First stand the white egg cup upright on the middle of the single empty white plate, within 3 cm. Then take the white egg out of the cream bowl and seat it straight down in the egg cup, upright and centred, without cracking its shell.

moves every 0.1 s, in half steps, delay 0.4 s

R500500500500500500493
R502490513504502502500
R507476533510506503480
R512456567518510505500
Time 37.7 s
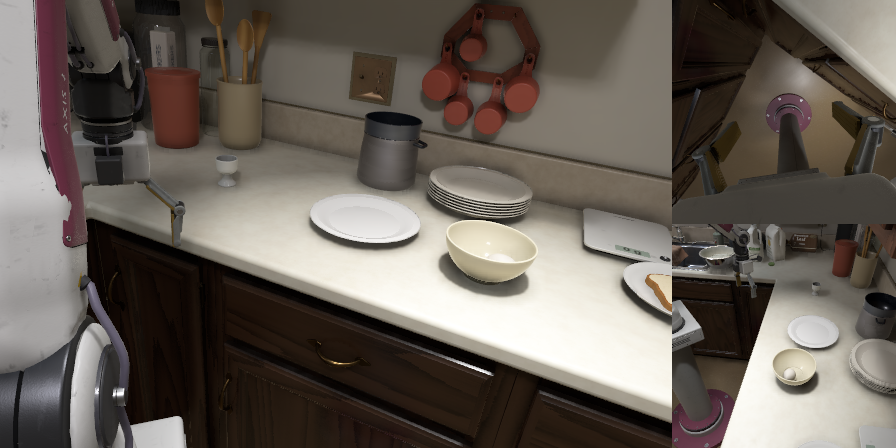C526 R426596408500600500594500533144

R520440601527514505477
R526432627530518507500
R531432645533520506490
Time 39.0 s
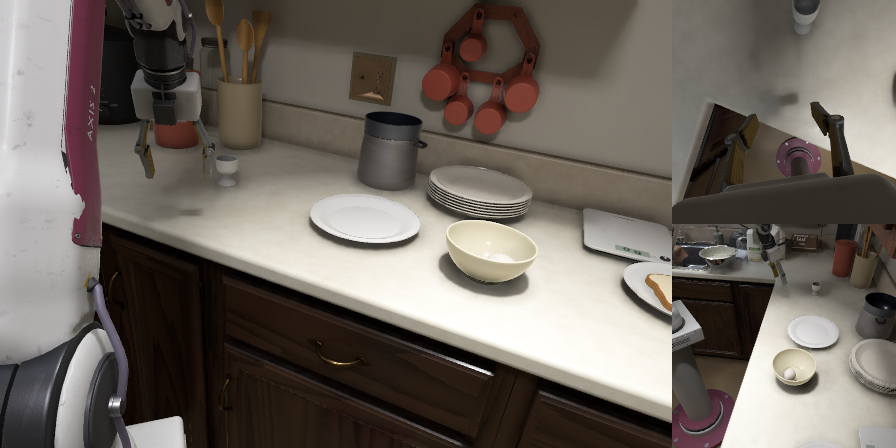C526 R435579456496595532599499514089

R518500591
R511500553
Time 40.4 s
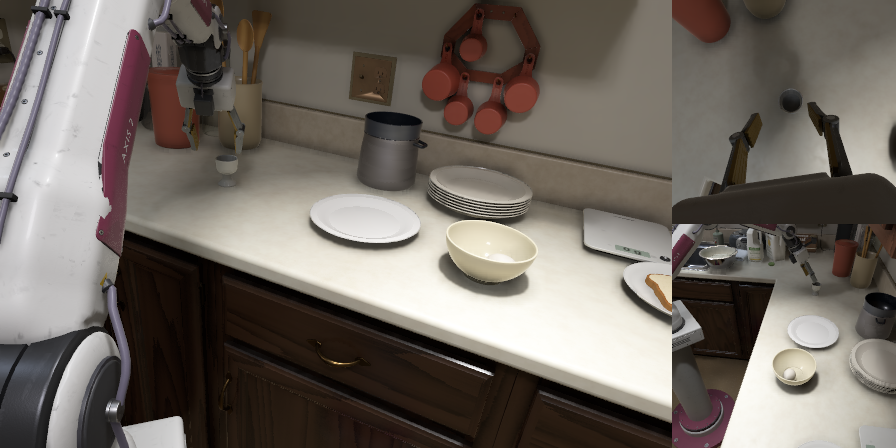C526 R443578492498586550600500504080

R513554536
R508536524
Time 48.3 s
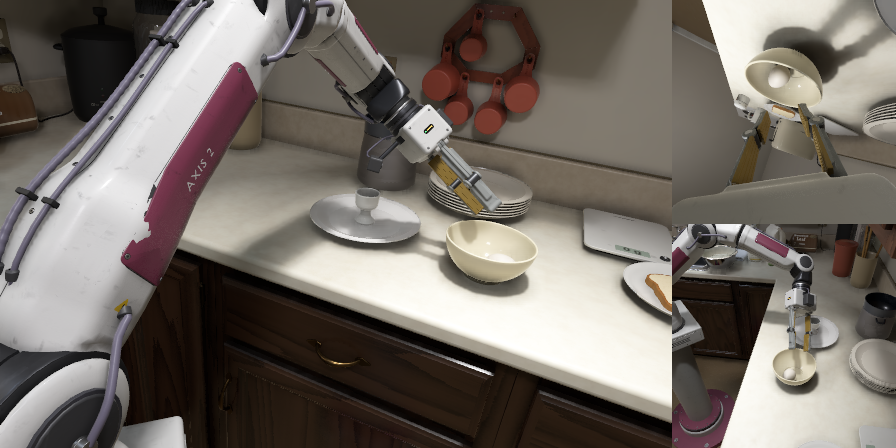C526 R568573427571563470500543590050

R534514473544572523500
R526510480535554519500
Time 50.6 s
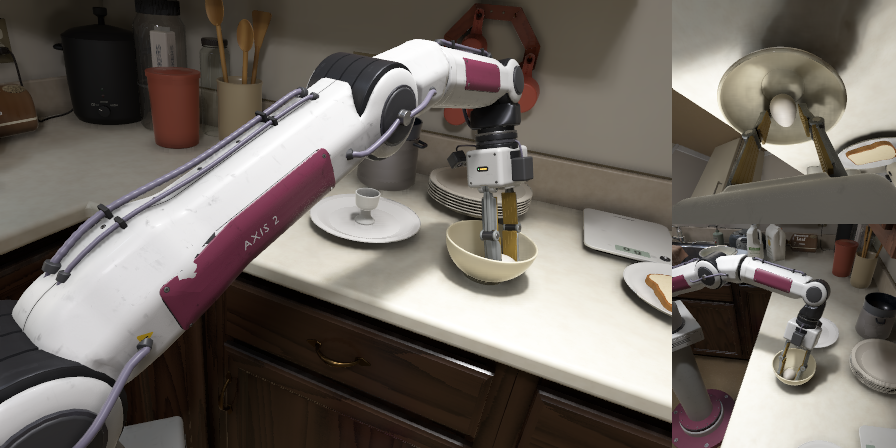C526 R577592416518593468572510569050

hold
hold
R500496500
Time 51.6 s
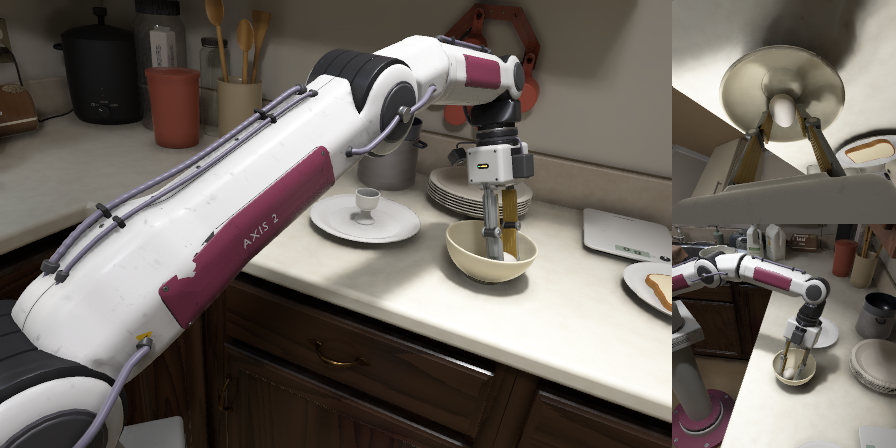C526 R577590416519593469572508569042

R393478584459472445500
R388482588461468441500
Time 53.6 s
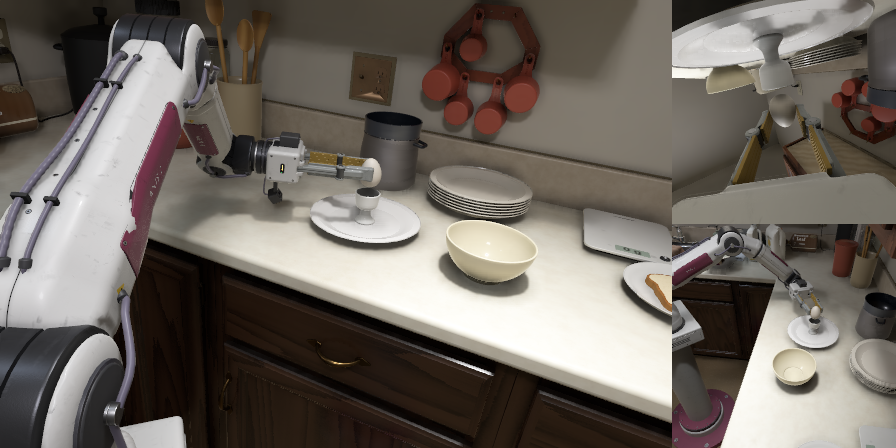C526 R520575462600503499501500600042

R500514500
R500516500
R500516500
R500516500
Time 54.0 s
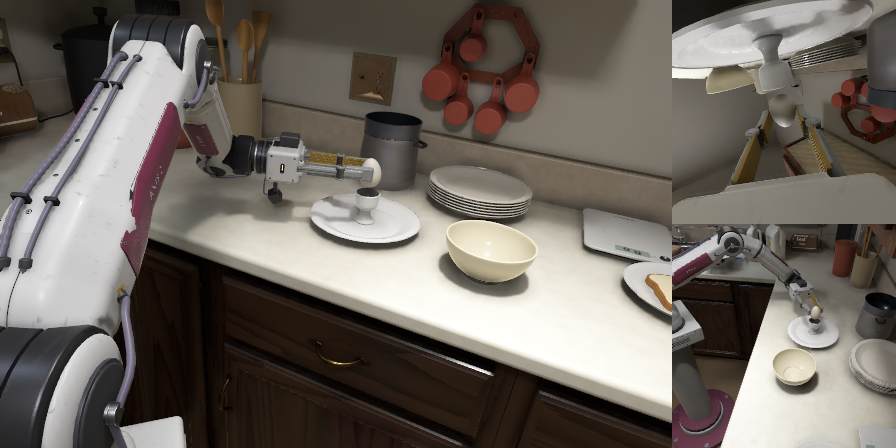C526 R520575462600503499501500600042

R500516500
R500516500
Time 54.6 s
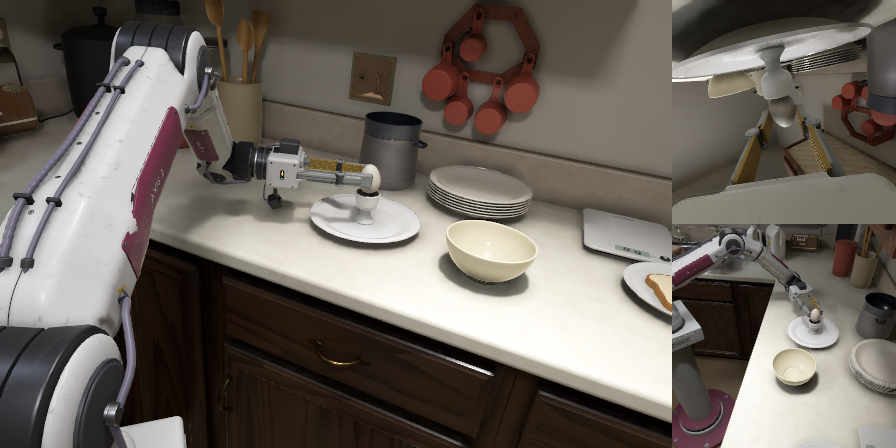C526 R520579462600503499501500600042

R500516500
R500516500
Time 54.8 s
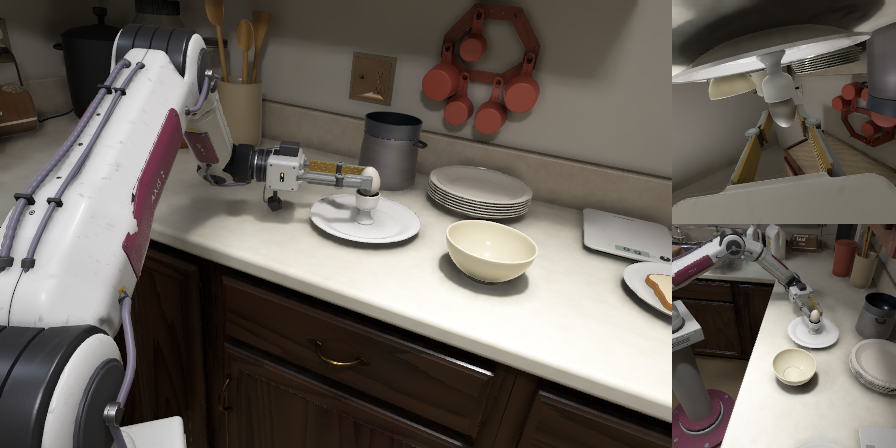C526 R520580462600503499501500600042

R500518500
R500518500
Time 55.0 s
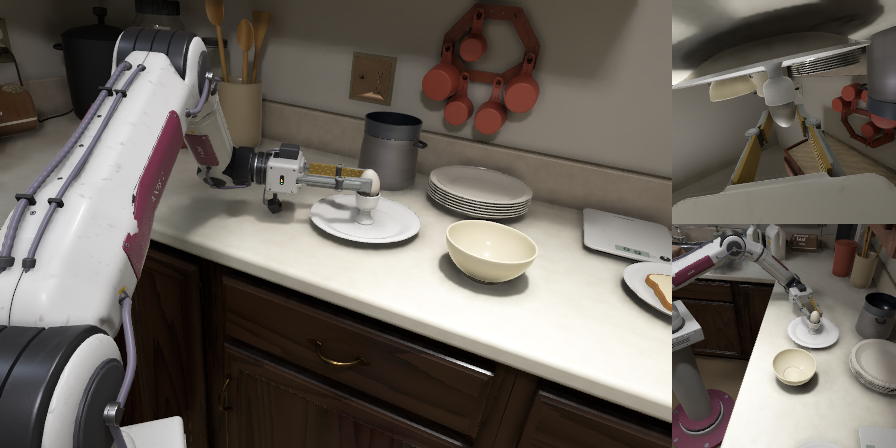C526 R520581462600503499501500600042

R500516500
R500500500
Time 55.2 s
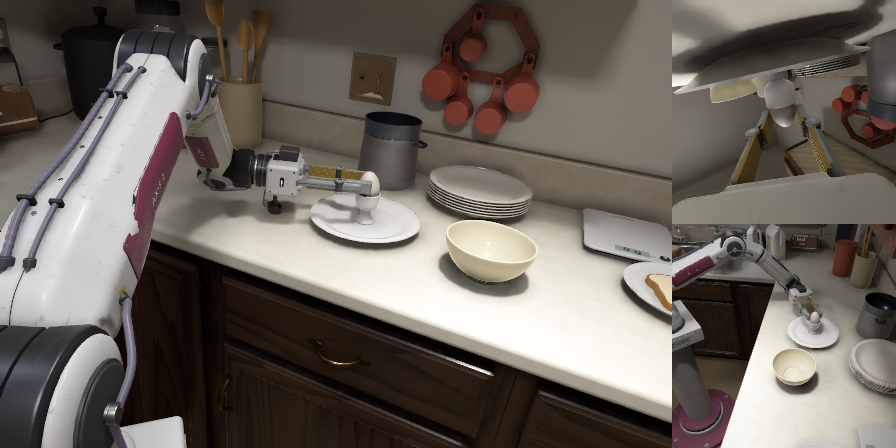C526 R520582462600503499501500600042

hold
hold
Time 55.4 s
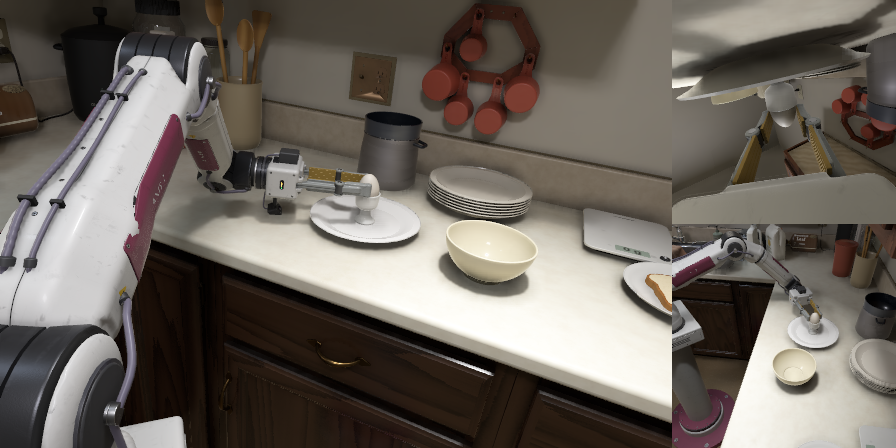C526 R520583462600503499501500600042

hold
hold
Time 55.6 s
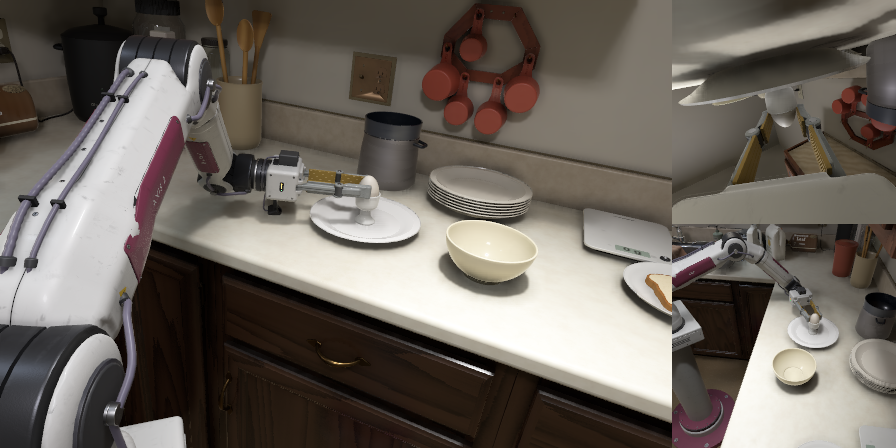C526 R520584462600502499501499600042

hold
R500498500500500500512
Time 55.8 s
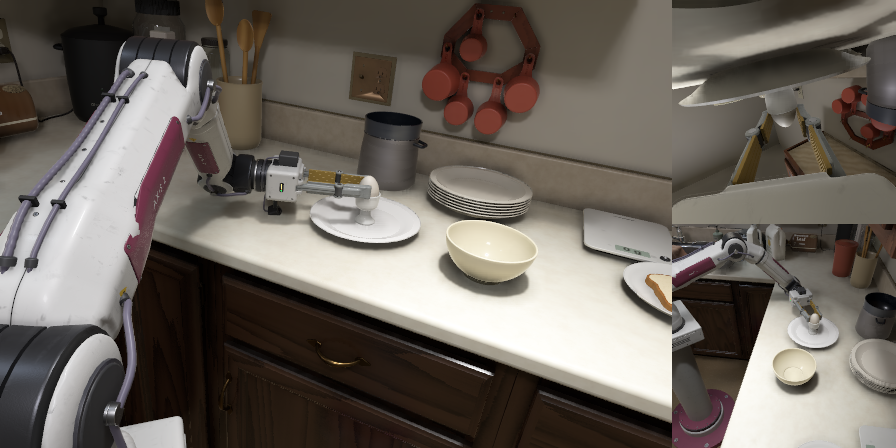C526 R520584462600503499501500600042

R500496500500500500522
hold
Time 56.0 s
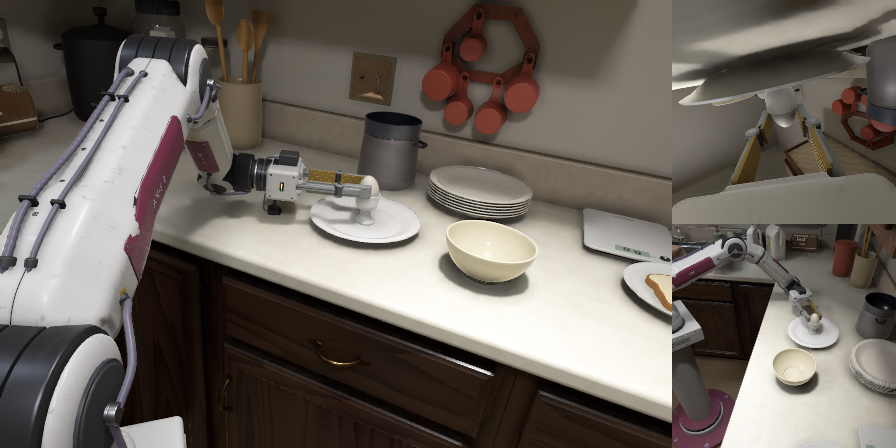C526 R520584462600503499501500600042

hold
hold
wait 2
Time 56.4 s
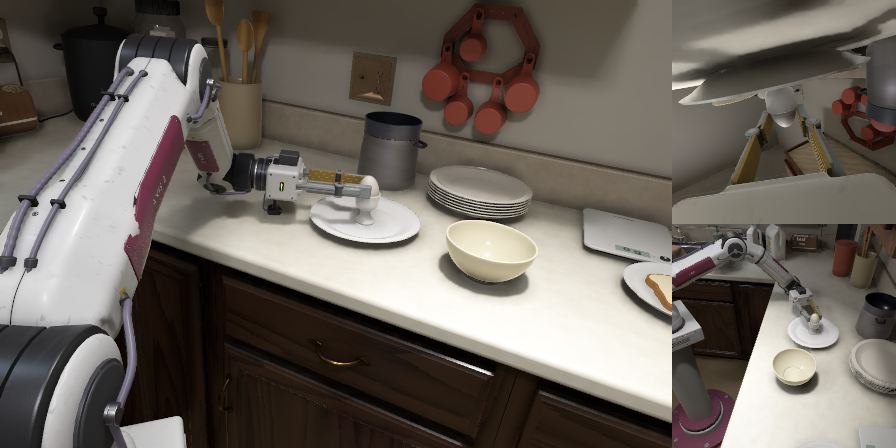C526 R520584462600503499501500600042

R496498500500498500507
R479484501500496500500
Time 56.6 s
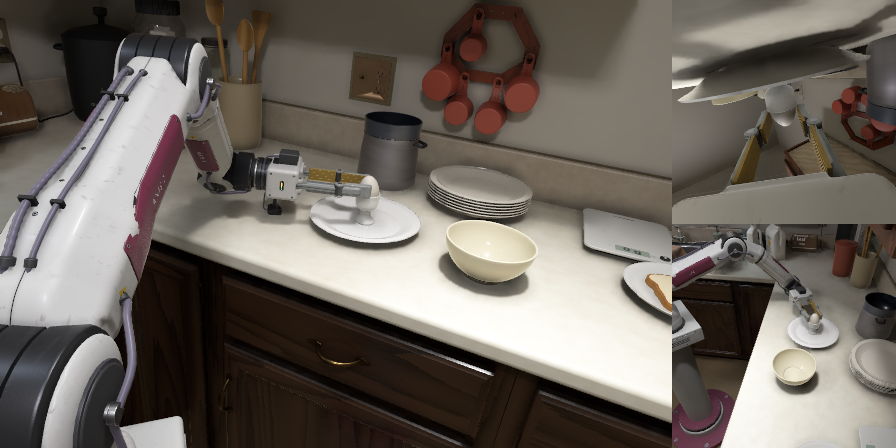C526 R520584462600503499501500600053

R454464501500492500513
R422440502500486500500
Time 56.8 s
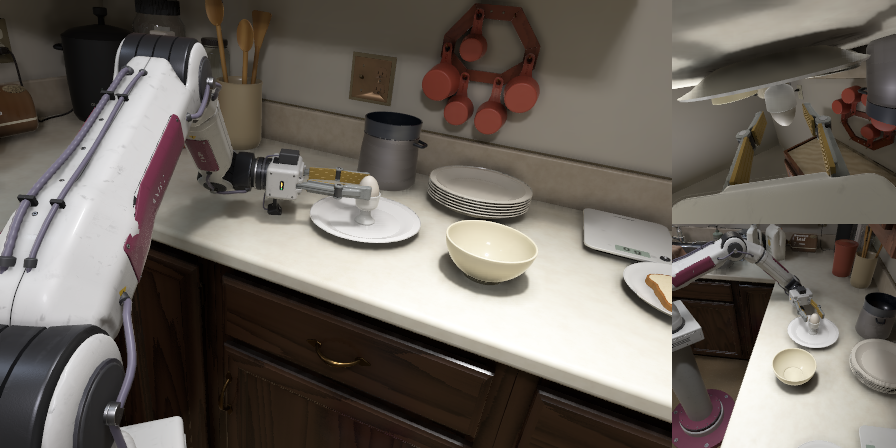C526 R520583462600503499501500600064

R400422502502482501506
R397420503503482499500
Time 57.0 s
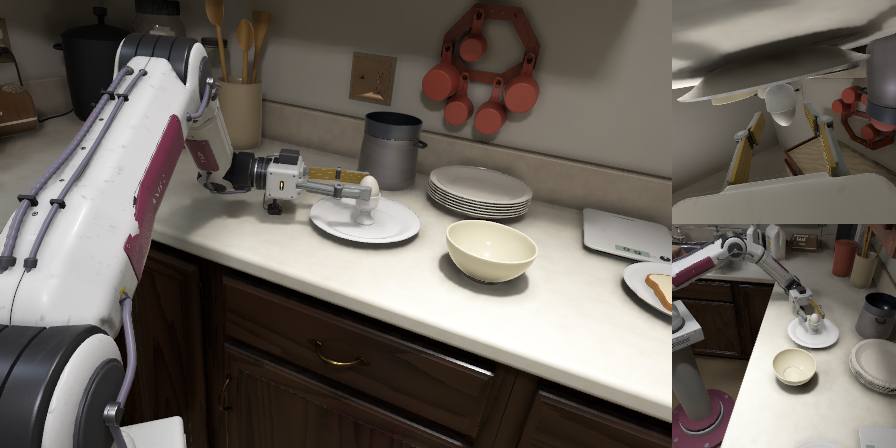C526 R520583462600503499501500600071

R409428502504484500500
R438452502
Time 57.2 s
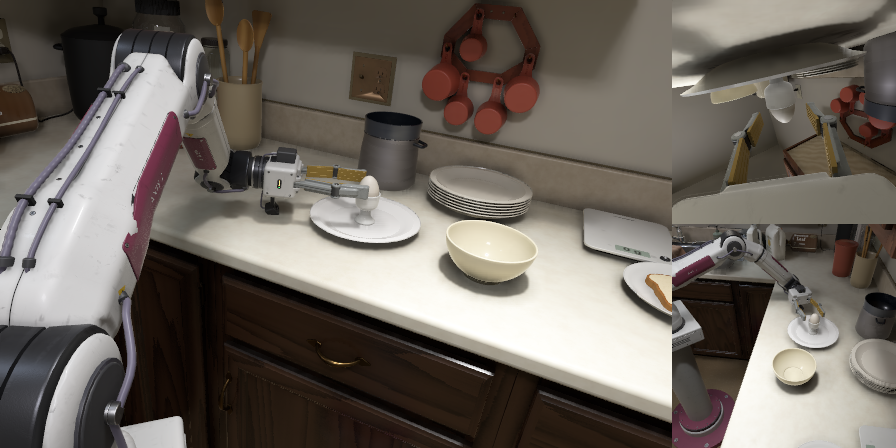C526 R518582462600503500500500600084

R466472500502494501500
hold
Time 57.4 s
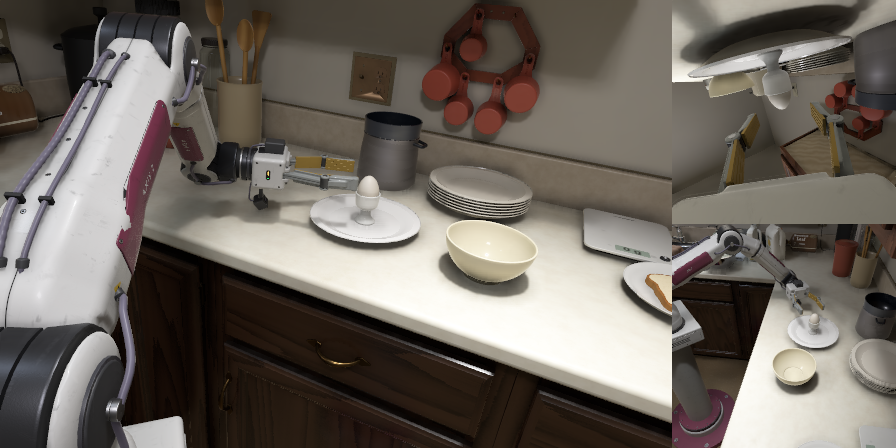C526 R511577462600503505495500600090

hold
hold
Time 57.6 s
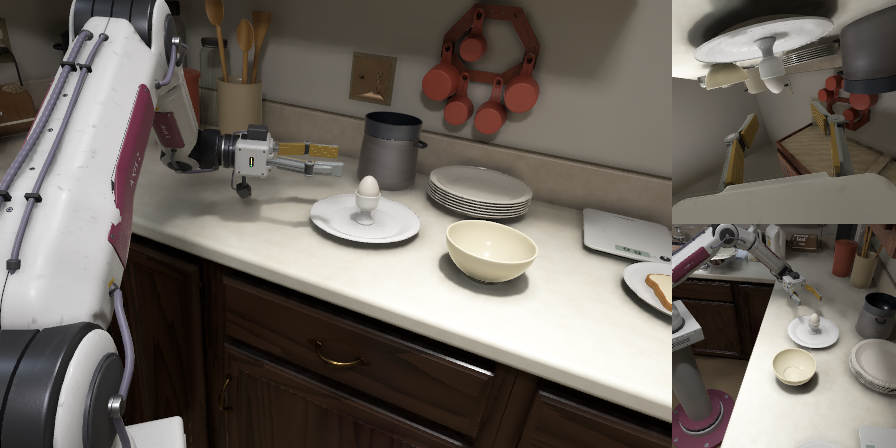C526 R503571463599503510490499600090

R500500500
hold
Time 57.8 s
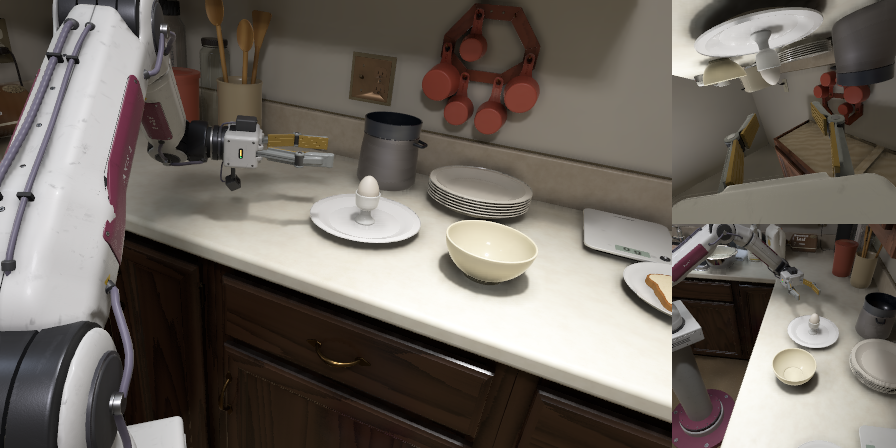C526 R499568463599503512488498599090

hold
hold
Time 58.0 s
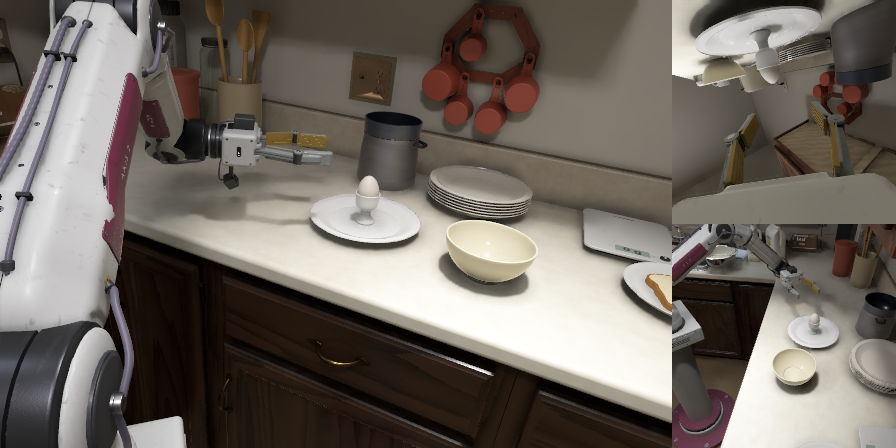C526 R499567463599503512488498599090

hold
hold
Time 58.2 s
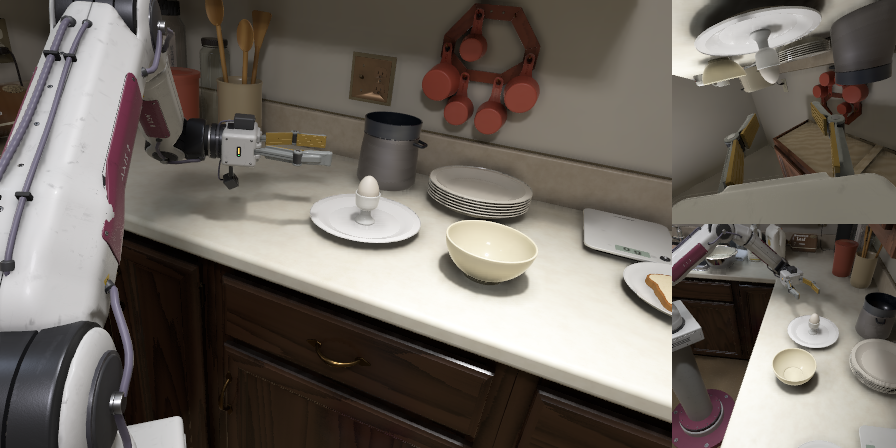C526 R499567463599503512488498599090

hold
hold
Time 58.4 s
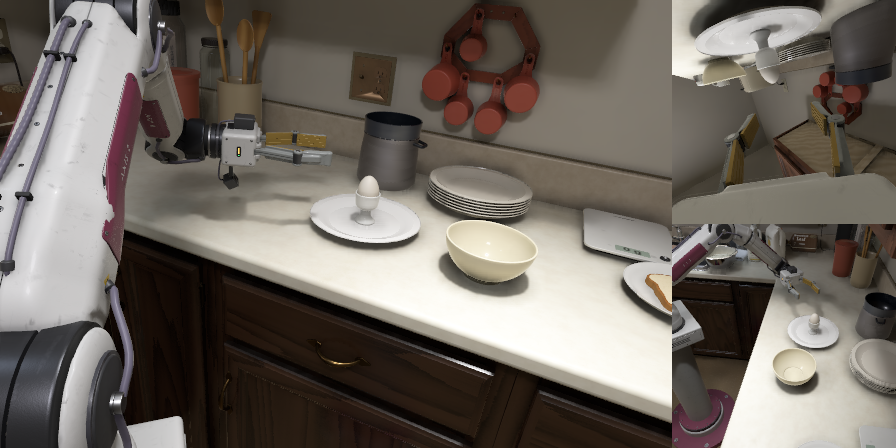C526 R499567463599503512488498599090

hold
hold
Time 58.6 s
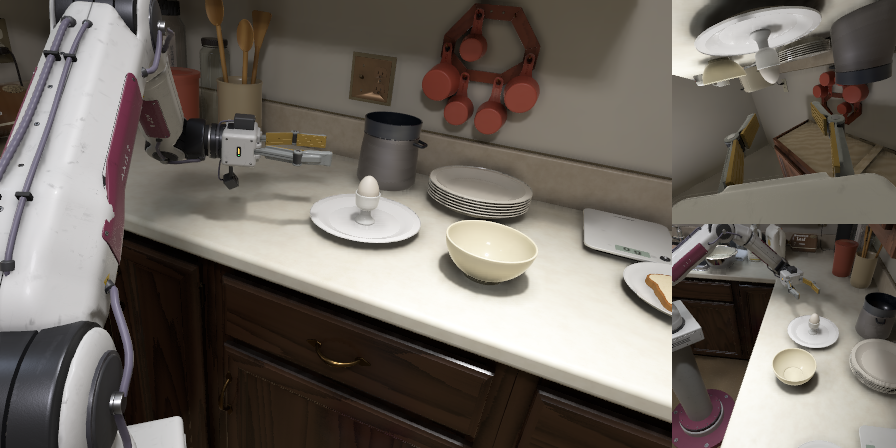C526 R499567463599503512488498599090

done
